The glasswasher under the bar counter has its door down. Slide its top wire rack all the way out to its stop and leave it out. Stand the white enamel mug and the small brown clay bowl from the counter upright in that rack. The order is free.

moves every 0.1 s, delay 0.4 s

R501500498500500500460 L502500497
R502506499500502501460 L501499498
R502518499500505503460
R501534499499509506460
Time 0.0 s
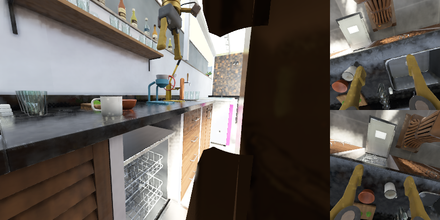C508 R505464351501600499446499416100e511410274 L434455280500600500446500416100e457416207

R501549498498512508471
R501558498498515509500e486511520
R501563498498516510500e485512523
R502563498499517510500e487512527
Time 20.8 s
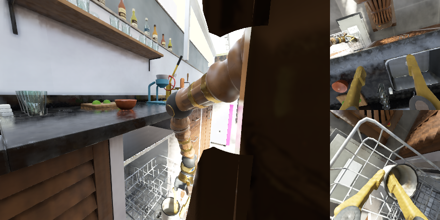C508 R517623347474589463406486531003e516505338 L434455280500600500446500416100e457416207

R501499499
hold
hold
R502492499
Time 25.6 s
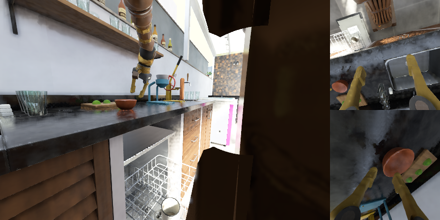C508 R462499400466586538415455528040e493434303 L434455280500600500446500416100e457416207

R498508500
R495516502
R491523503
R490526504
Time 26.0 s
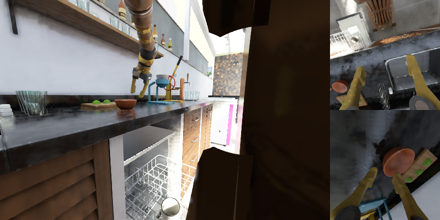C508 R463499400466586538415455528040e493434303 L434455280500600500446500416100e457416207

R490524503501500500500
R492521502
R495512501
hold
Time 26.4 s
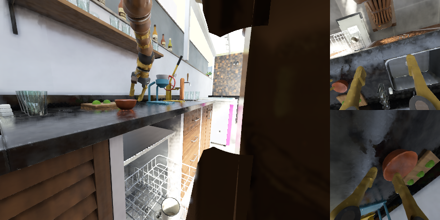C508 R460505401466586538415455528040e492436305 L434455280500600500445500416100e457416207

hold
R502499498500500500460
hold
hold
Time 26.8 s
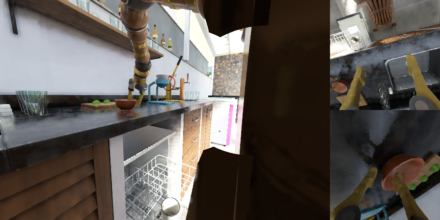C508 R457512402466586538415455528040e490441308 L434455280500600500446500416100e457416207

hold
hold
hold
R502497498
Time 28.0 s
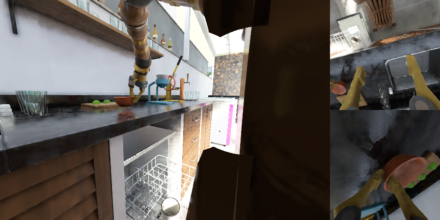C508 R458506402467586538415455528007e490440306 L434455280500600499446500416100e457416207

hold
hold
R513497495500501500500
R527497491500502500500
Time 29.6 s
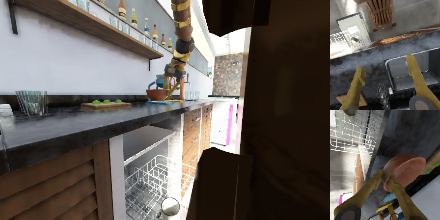C508 R506498385470586542420454539007e508417294 L434455280500600499445500416100e457416207

R548544496499508500500
R535554502500508500500
R522561508500507500500e516525550
R513564511500507500500e509533553
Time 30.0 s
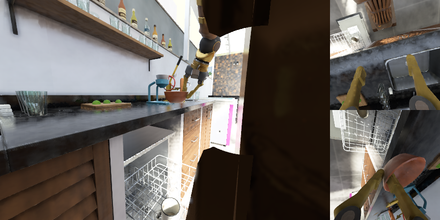C508 R528502378473586544424453545007e518411295 L434455280500600500446500416100e457416207

R507565513500506500500e499541554
R505566513500506500500e492548552
R504566513500506501500
R504566513500506501500
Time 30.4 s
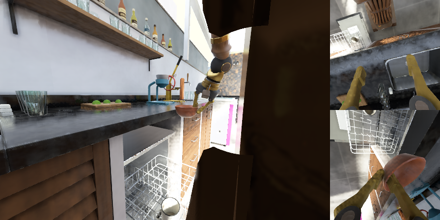C508 R539521380477586546428453552007e531414308 L434455280500600500446500416100e457416207

R503566514500506501500
R503565514501506501500
R503565514501506501500
R504565513501505501500
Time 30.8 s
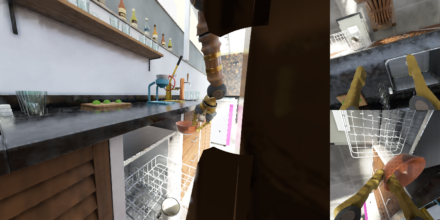C508 R541544385480586547433454557006e532429326 L434455280500600500446500416100e457416207

R503566513500505501500
R503566513500505501500
R502566511500505501500
R501566508
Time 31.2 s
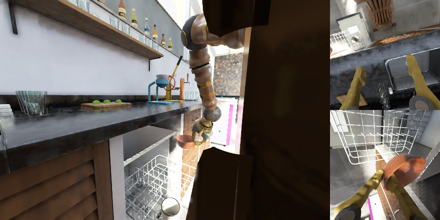C508 R542568390483586548437453562006e529450338 L434455280500600500445500416100e457416207

R500566504501502501500e500570500
R499566502e502571495
R499564500e503570490
R499559499e504567486
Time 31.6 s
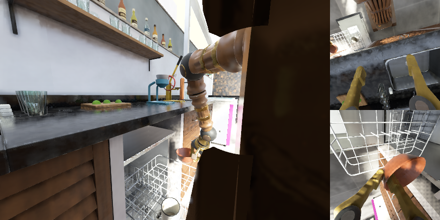C508 R543592395486587548441454566007e529473345 L434455280500600500445500416100e457416207

R499546497500500501500e504554486
R500532497e504539488
R501520496
R502514496
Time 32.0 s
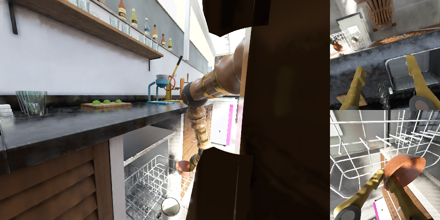C508 R543615396487586549442453566006e531497344 L434455280500600500446500416100e457416207

hold
hold
R500499498
hold
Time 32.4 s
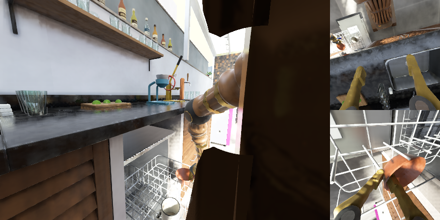C508 R543628396486586549442453567007e533512340 L434455280500600500445500416100e457416207

hold
hold
R500499498500500500533
hold
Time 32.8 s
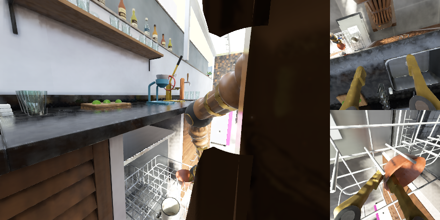C508 R543629396486586549442453567007e533513340 L434455280500600500445500416100e457416207

hold
hold
hold
hold
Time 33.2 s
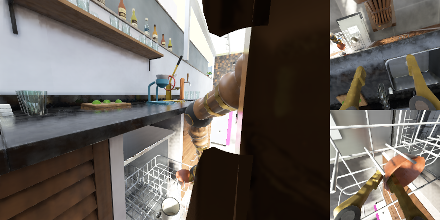C508 R543629396486586549442453566014e533513340 L434455280500600500445500416100e457416207

R501498498
R504491496
R507481492
R511467487
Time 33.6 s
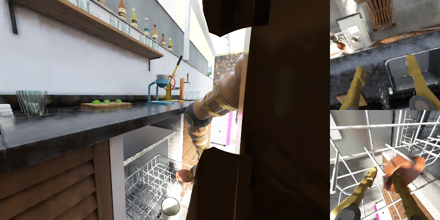C508 R543629396486586549442453567040e533513339 L434455280500600500445500416100e457416207

R514457483500500500540
R517451481500500500540
R518449480500500500540
R518449480500500500538
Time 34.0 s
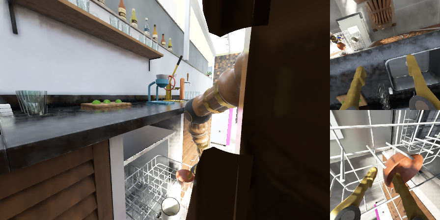C508 R545623393486586549442453566040e532507342 L434455280500600500445500416100e457416207

R518451481
R515459485
R512470489
R507483494
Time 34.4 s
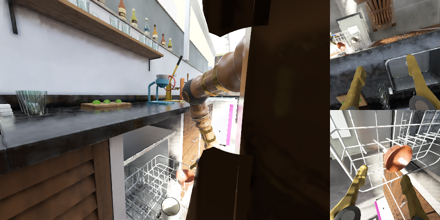C508 R550608388487586549442453567093e531494345 L434455280500600499445500416100e457416207

hold
hold
hold
hold
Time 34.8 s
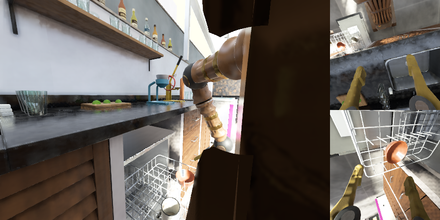C508 R555594383487586549442453567100e532480346 L434455280500600500446500416100e457416207

hold
R500499499
hold
hold
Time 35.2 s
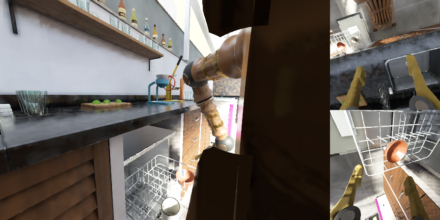C508 R555594382487586549442453567100e532479346 L434455280500600500445500416100e457416207

R500500500
hold
hold
hold
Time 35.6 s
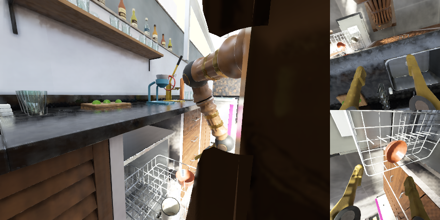C508 R555593382487586549442453567100e532479346 L434455280500600500446500416100e457416207

R501499499
hold
hold
hold
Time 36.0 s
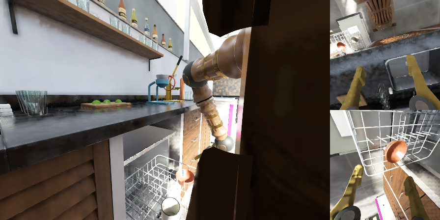C508 R555594382487586549442453567100e532479346 L434455280500600500446500416100e457416207

hold
hold
hold
hold
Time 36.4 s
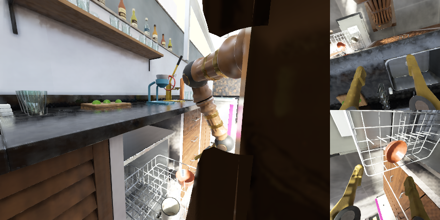C508 R555594382487586549442453567100e532479346 L434455280500600500446500416100e457416207

hold
hold
hold
hold
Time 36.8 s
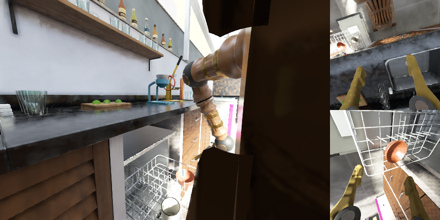C508 R555594382487586549442453567100e532479346 L434455280500600500446500416100e457416207

hold
hold
hold
hold
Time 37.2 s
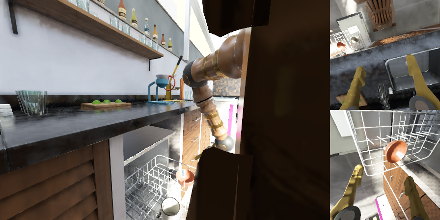C508 R555594382487586549442453567100e532479346 L434455280500600500446500416100e457416207

done
